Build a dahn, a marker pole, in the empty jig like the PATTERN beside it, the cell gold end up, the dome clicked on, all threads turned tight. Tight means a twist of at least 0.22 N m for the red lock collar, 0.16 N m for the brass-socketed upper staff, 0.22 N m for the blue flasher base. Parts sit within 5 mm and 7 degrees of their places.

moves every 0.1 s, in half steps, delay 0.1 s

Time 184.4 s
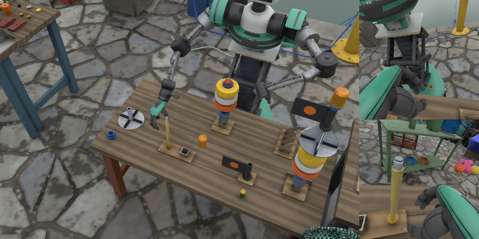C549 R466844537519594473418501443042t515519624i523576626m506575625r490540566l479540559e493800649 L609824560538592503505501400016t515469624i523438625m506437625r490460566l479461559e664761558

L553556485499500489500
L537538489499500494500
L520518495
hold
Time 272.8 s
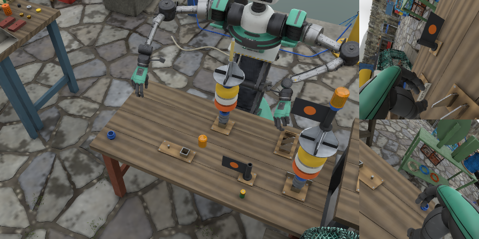C549 R442817577500600500465500406054t515512625i524581625m506582626r490540566l478539559e473759680 L625837526538588472559501581018t515470624i524437626m506437625r490460566l479461560e699760578

L558556501493474486500
L539538499496482491500
L520520499497490495500
L507506501
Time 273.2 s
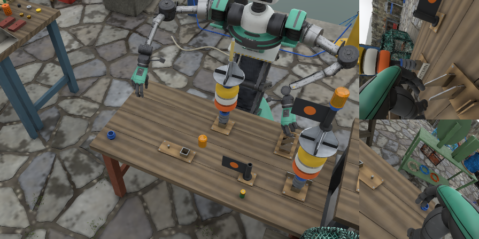C549 R442818577500600500465500406054t515512625i524581625m506582626r490540566l478539559e473760680 L637848526550583475544500590018t515470624i524437626m506437625r490460566l479461560e697764576

hold
L500500500
L500504500
L501522502
L502542504t500497500i500504500m500503500
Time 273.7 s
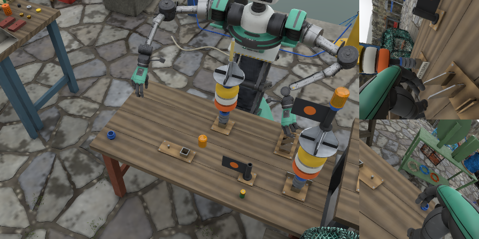C549 R442818577500600500465500406054t515512625i524581625m506582626r490540566l478539559e473760680 L637849526551583475544500590018t515470624i524437626m506437625r490460566l479461560e696764576

L502554504501502502500t500495500i500506500m500505500
L501556502i500506500m500505500
L501548502t500496500i500506500m500506500
L500536500500500500500t500496500i500506500m500506500
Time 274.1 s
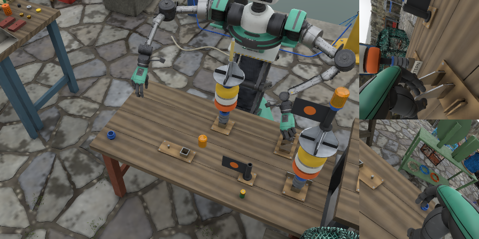C549 R442818577500600500465500406054t515512625i524581625m506582626r490540566l478539559e473760680 L638861527550583476544500590008t515465624i524443626m506442626r490460566l479461560e692769573

L500518500t500496500i500507499m500506499e495514498
L501506502t500496500i500501499m500500499
Lt499496500
Lt499496500
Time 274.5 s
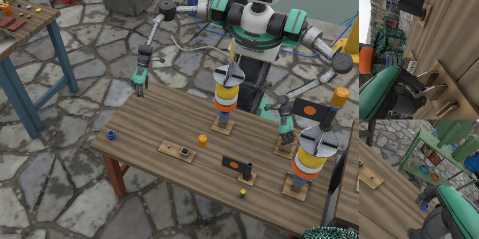C549 R442818577500600500465500406054t515512625i524581625m506582626r490540566l478539559e473760680 L638864526550583476544500590001t516462624i524446626m506445626r490460566l479461560e691770572

Lt500497499i499505499m500503499
Lt501493497i498509498m500507498r500500498l500499498
Lt502489495i498511497m499509497r500500497l501500497
Lt501488495i498510496l501499497
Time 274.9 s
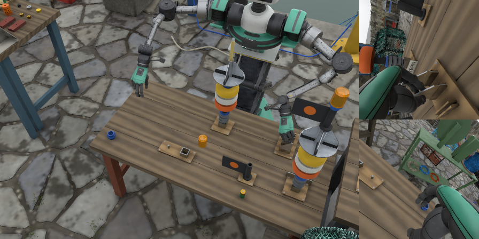C549 R442818577500600500465500406054t515512625i524581625m506582626r490540566l478539559e473760680 L638864527550583476544500590000t515459624i524445626m507445625r490460566l479461559e691770572

Lr500500497l501499497
Lr500500497
Ll500500498
Lr500500497l500500498
L501494502
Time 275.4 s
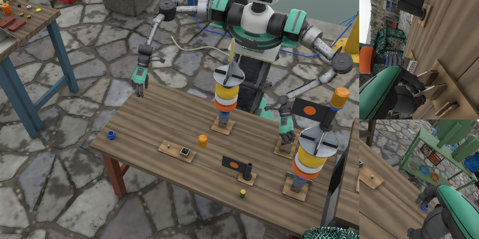C549 R442818577500600500465500406054t515512625i524581625m506582626r490540566l478539559e473760680 L638865527550583476544500590000t515459624i524446626m506446625r490460560l479460554e691770572

L501474502r500499497l500499498
L497446504
L477422507500502500500
L455414509500504500500r499499498l500499498
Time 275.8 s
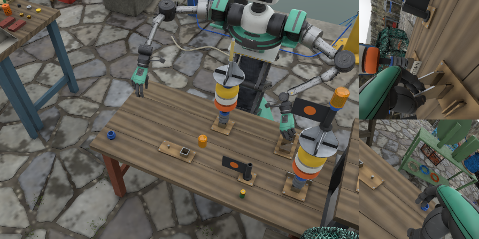C549 R442818577500600500465500406054t515512625i524581625m506582626r490540566l478539559e473760680 L637857527550583476544500590000t515460624i524447625m506446625r491459558l479459553e694769574

L439408507499506498500
L433402508501508497500e481472480
L436396511502510499500r500498499e480470483
L446390513500510500500e488466488
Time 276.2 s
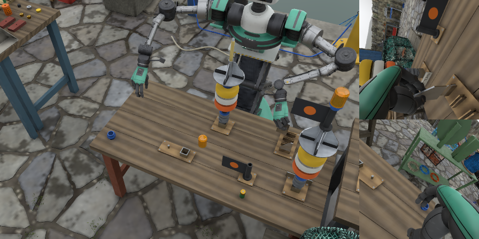C549 R442818577500600500465500406054t515512625i524581625m506582626r490540566l478539559e473759680 L622834529548583473550499587000t515460624i524447625m506446625r490458556l478458551e692763572

L458386514500512500500
L468382511500512500500
L478380513500514500500
L486380513502516499500
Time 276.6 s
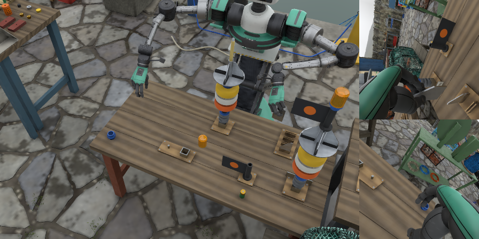C549 R442818577500600500465500406054t515512625i524581625m506582626r490540566l478539559e473760680 L615811531546583468557500582000t515460624i524447625m506446625r490457556l478458551e691757571

L494378514502518499500
L499378516500520500500e520468519
L505378520500522500500e519470526
L507378523500524500500e521474525
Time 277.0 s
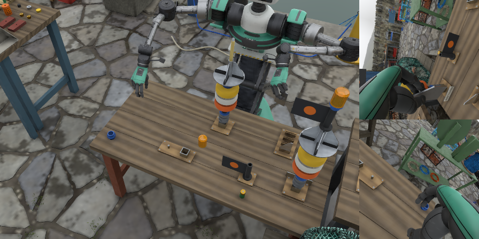C549 R442818577500600500465500406054t515512625i524581625m506582626r490540566l478539559e473759680 L613785534541583462568500573000t515460624i524447625m506446625r490457556l478458551e695751575

L506382526502530499500
L504382531502534499500
L495388540500542500500
L482400549500550500500
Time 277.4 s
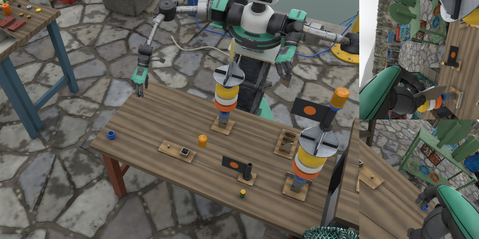C549 R442818577500600500465500406054t515512625i524581625m506582626r490540566l478539559e473760680 L614759540530583454584500555000t515460624i524447625m506446625r490457556l478458551e699746580

L461424557502554499500
L441452562502556499500
L422480563500554500500e474474484
L406504562500552500500e466474476
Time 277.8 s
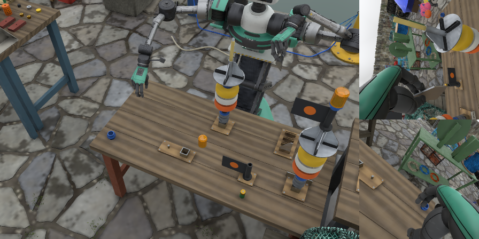C549 R442818577500600500465500406054t515512625i524581625m506582626r490540566l478539559e473760680 L601744555507583444599500512000t515460624i524447625m506446625r490457556l478458551e696741579

L398522559502548499500e456474468
L398534555503544501500
L399540549503540501500
L404546545503536501500
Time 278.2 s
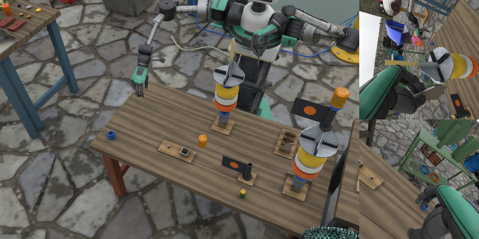C549 R442818577500600500465500406054t515512625i524581625m506582626r490540566l478539559e474759680 L581748566491583445598500482000t515460624i524447625m506446625r490457556l478458551e688736574

L408544540501530502500e435490467
L415542535501526502500e438490473
L432536529501522502500
L452528521501516502500
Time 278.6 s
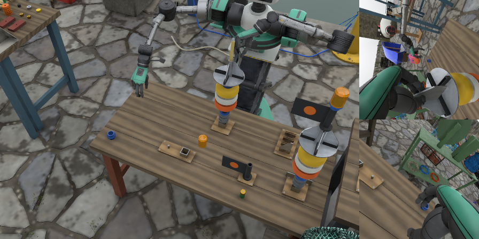C549 R442818577500600500465500406054t515512625i524581625m506582626r490540566l478539559e473760680 L561758575478583449592500460000t515460624i524447625m506446625r490457556l478458551e672734565

L476516510
hold
hold
L500500500500502500500t502488496m500507496
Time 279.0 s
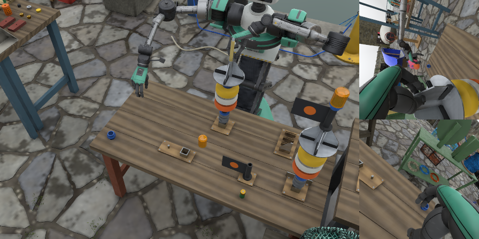C549 R442818577500600500465500406054t515512625i524581625m506582626r490540566l478539559e473760680 L558760576476583450590500457000t515460624i524447625m506446625r490457556l478458551e669734564

hold
hold
L497498495503500505500
L496500487503502512500
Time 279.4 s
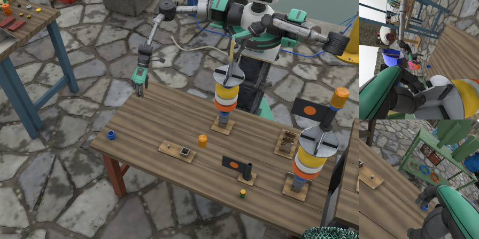C549 R442818577500600500465500406054t515512625i524581625m506582626r490540566l478539559e473760680 L557759576474583451590502456000t515460624i524447625m506447625r490457556l478458551e669735564

L498508487503502512500
L499514494
L498518496
L498520501
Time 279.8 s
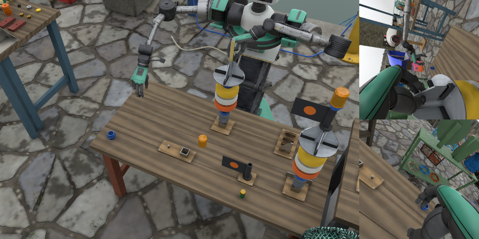C549 R442818577500600500465500406054t515512625i524581625m506582626r490540566l478539559e473760680 L556762574470582452589507455000t515460624i524447625m506447625r490457556l478458551e672739564

L498522501501498502500
L499522503
L501514502500498500500
hold
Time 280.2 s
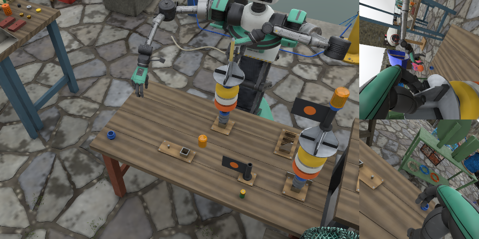C549 R442818577500600500465500406054t515512625i524581625m506582626r490540566l478539559e473760680 L556766574469582452590508456000t515460624i524447625m506447625r490457556l478458551e672740563

hold
L504498498500508500500
L507498496500518500500
L510498493500528500500
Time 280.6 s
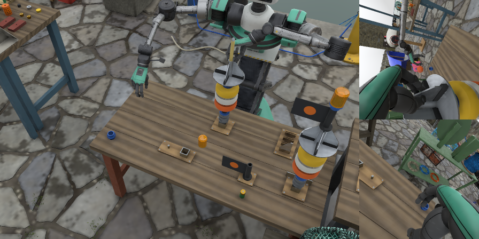C549 R442818577500600500465500406054t515512625i524581625m506582626r490540566l478539559e473760680 L556766574468582453588507453000t515460624i524447625m506447625r490457556l478458551e672741563

L513498491500538500500
L516498488502546499500
L515500486501552497500e507528496
L514500484499554498500
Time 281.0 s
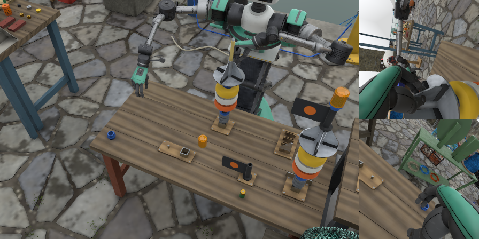C549 R442818577500600500465500406054t515512625i524581625m506582626r490540566l478539559e473760680 L559766572456582464571508430000t515460624i524447625m506447625r490457556l478458551e676747563

L512498483500554500500
L511498481502554499500
L510500480500554500500
L507498479500554500500
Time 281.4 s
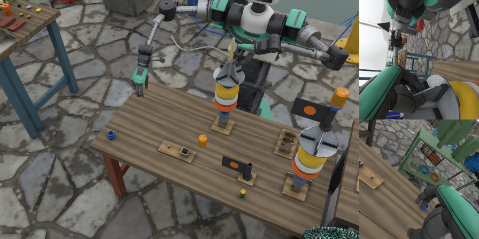C549 R442818577500600500465500406054t515512625i524581625m506582626r490540566l478539559e473760680 L561766568444582487533508406000t515460624i524447625m506447625r490457556l478458551e671754560

L506498479500552500500e447506483
L501500479500552500500e439498485
L500500478499552498500e433498486
L498500479499552498500e425496488
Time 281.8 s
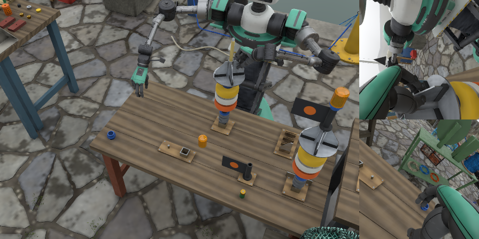C549 R442817577500600500465500406054t515512625i524581625m506582626r490540566l478539559e473759680 L562766565443582507499508400000t515460624i524447625m506447625r490457556l478458551e662755558

L496500478499550498500e422494491
L495498480499544498500e429490497
L496498487499538498500
L496498491499526498500
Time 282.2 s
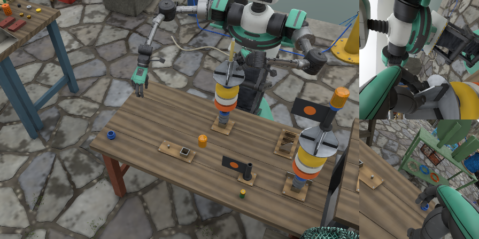C549 R442818577500600500465500406054t515512625i524581625m506582626r490540566l478539559e473759680 L561766561450581529461508408000t515460624i524447625m506447625r490457556l478458551e644754556

L496498493497516499500t501491497i498507498m500505498
L498498496497508499500t500497499i499502499m500502499
L500498500t500501500i500499500m500499500
L502498499500500500500t500501500m500499500
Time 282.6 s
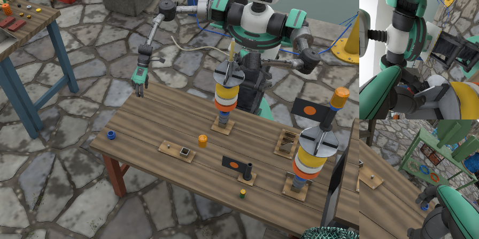C549 R442818577500600500465500406054t515512625i524581625m506582626r490540566l478539559e473759680 L561766560452582532454508411000t515461624i524446626m507446625r490457556l478458551e640753556

Lt500502500i500498500m500498500
Lt500502500i500498500m500498500
Lt500506500i500493500m500494500r500501501l500501501
Lt500505500r500501502
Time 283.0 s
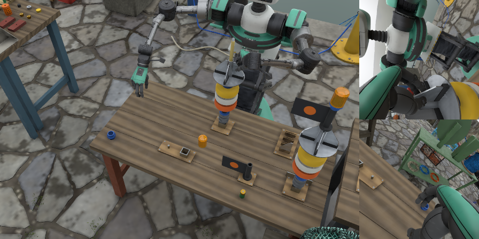C549 R442818577500600500465500406054t515512625i524581625m506582626r490540566l478539559e473759680 L561766560452582532454508411004t515463624i524444626m507444625r490457556l478458551e640753556

Lm500495500r500502506l501502505
L501500502i499498500r500501504l500501504
Lr500502507l501501506
Lr500501505
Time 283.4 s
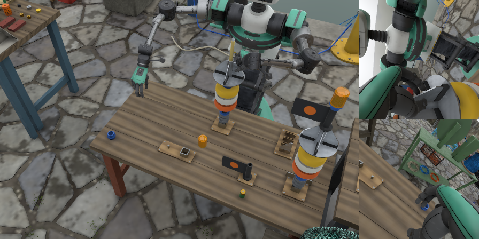C549 R442818577500600500465500406054t515512625i524581625m506582626r490540566l478539559e473759680 L561766560452582532454508411014t515468624i524438626m507438625r490459561l478460556e640753556

Ll501501503
Lr500500502
L502494499t500503500i500497500m500497500l500500501
L507474496t500505500i500496500m500496500l500500501
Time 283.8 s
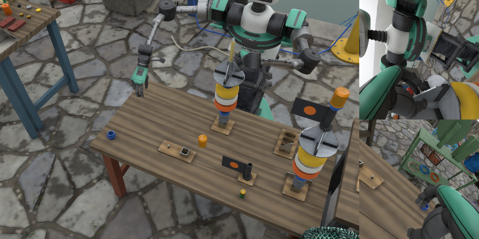C549 R442818577500600500465500406054t515512625i524581625m506582626r490540566l478539559e473759680 L561766560452582532455508411015t515468624i523438626m507438625r490460566l479461559e640753556

L514452493t500502500i500499500m500499500
L521440483500492500500
L524436472498482501500e517466503
L522450458498468501500t500499500e530470503
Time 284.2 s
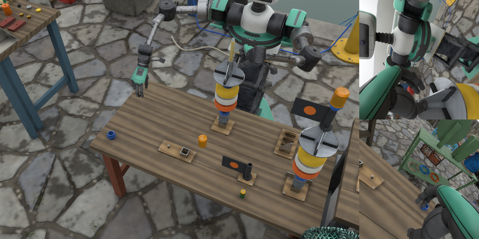C549 R442818577500600500465500406054t515512625i524581625m506582626r490540566l478539559e473759680 L564756557451582530458508410019t515471624i523436626m507436625r490460566l479461560e640750557

L517466449498454501500e544482503
L516478446498446501500e549492500
L514488446498444501500e555498502
L511498450498442501500e560502504
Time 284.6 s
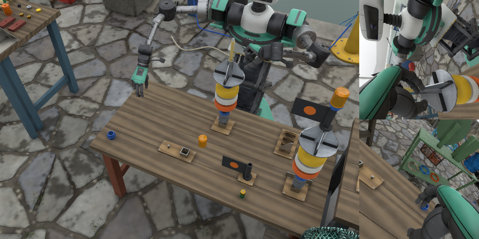C549 R442818577500600500465500406054t515512625i524581625m506582626r490540566l478539559e473759680 L568749545444582510491507401018t515470624i523437626m507437625r490460566l479461560e648745557

L510502457498442501500
L510512462498444501500
L511520463498444501500
L514528469500444500500
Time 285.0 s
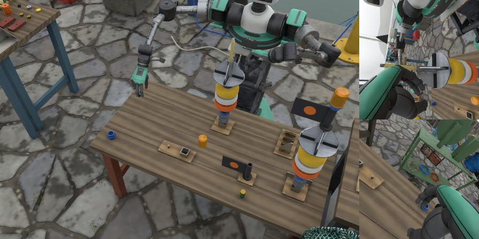C549 R442818577500600500465500406054t515512625i524581625m506582626r490540566l478539559e473760680 L570751534446582482539506408018t515470624i523437626m507437625r490460566l479461560e664747559

L514534473500442500500e568508520
L515542477497442499500
L518548478497444499500
L523556480498444501500
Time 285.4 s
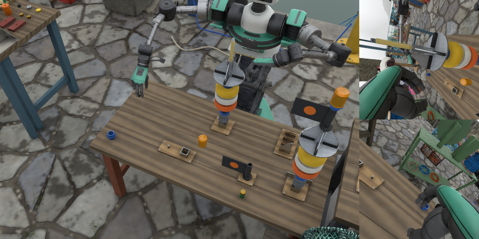C549 R442818577500600500465500406054t515512625i524581625m506582626r490540566l478539559e473760680 L574759528458583463570504429018t515470624i523437626m507437625r490460566l479461560e675749562

L527562482500444500500
L531568485499444498500
L533572486499442498500
L536578487499442498500e543508528
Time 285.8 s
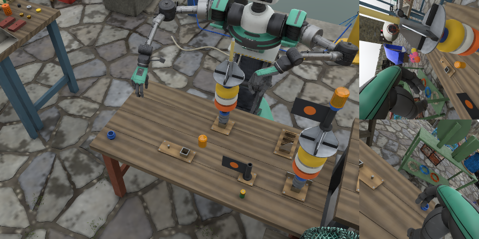C549 R442818577500600500465500406054t515512625i524581625m506582626r490540566l478539559e473760680 L582775523480583448595503469018t515470624i523437626m507437625r490460566l479461560e688753570

L540582487499442498500
L546584489499442498500
L551590491500442500500
L557592490498442501500
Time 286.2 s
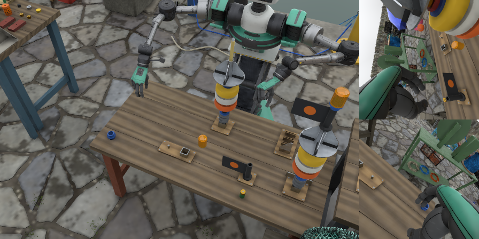C549 R442818577500600500465500406054t515512625i524581625m506582626r490540566l478539559e473759680 L591791521502583445600502506018t515470624i523437626m507437625r490460566l479461560e693755573

L559596489497442499500
L562596490499444498500
L564598491500446500500
L569598491500446500500
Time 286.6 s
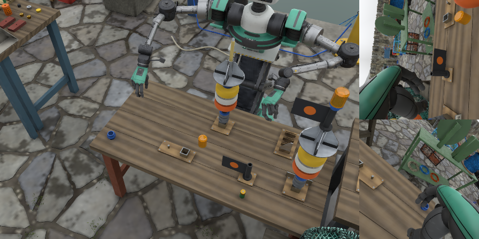C549 R442818577500600500465500406054t515512625i524581625m506582626r490540566l478539559e473760680 L605812519525583450589501546018t515470624i523437626m507437625r490460566l479461560e696760575

L570596493499448498500e493516495
L568590493499452498500e490518494
L564584491500456500500e493518495
L562580494502460499500e490520494
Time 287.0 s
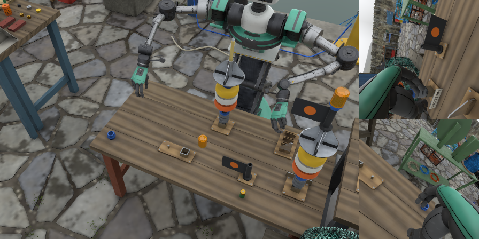C549 R442818577500600500465500406054t515512625i524581625m506582626r490540566l478539559e473759680 L622836518543583465563500578018t515470624i523437626m507437625r490460566l479461560e695766575

L555570495500464500500
L545556496500472500500
L532540498500480500500
L517520498
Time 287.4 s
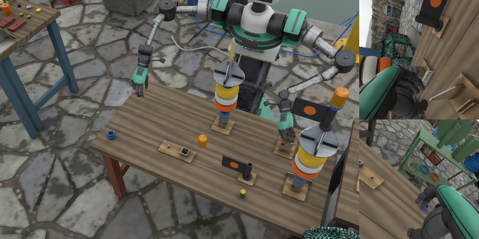C549 R442818577500600500465500406054t515512625i524581625m506582626r490540566l478539559e473760680 L632847517549583475546500589018t515470624i523437626m507437625r490460566l479461560e694769574

L504504500499496498500
hold
hold
L498522501503502501500
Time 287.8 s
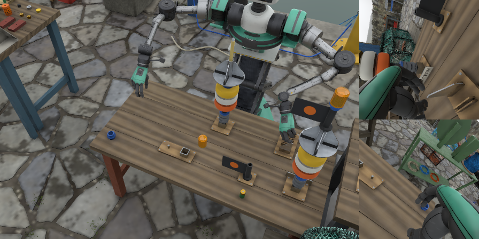C549 R442818577500600500465500406054t515512625i524581625m506582626r490540566l478539559e473760680 L633849517551583476543500590018t515470624i523437626m507437625r490460566l479461560e693770574

L498544501t500498500i500504500m500502500
L500556500500502500500t500496500i500506500m500505500
L500554500t500496500i500506500
L498544501t500496500i500506499m500505500
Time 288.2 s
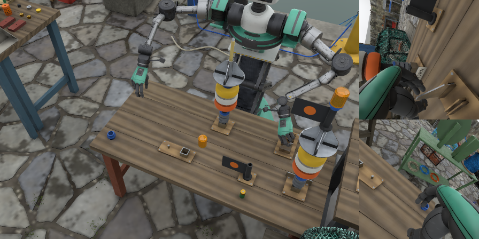C549 R442818577500600500465500406054t515512625i524581625m506582626r490540566l478539559e473760680 L633860517550583476544499590011t515467624i523442626m507440625r490460566l479461560e690774572

L500532500t500496500i500506499m500505500
L500518500t500496500i500506500m500505500
L501506502t500496500i500499500m500505500
Lt500496500i500499500m499500500
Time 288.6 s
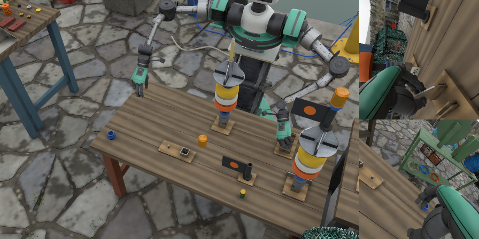C549 R442818577500600500465500406054t515512625i524581625m506582626r490540566l478539559e473760680 L633864517550583476544500590002t515462624i524445626m507445626r490460566l479461560e688776571

Lt500496500i500499499m500499500
Lt500496500
Lt500498499i499503499m500504499
Lt500493497i499506498m499507497r500500498l500500498
Lt501489495i498509497m499509496r500500497l501500497
Lt501488495
